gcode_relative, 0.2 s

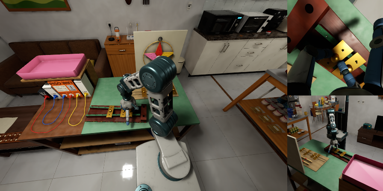R 421 235 65, -1 0 -100, 10 99 0, 24, tips 0 -22 157, 114 0 146, 0 21 157, -115 0 145. Base. Camera 17 157 726, 64 -5 -77, -8 -100 0

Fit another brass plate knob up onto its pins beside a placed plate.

G91 G1 X0.0 Y-0.4 Z0.4 A0.0 B0.0 C0.0 S29.1
M100 (index) 3.8 0.0 -4.0
M100 (ring) -1.1 0.0 -1.0
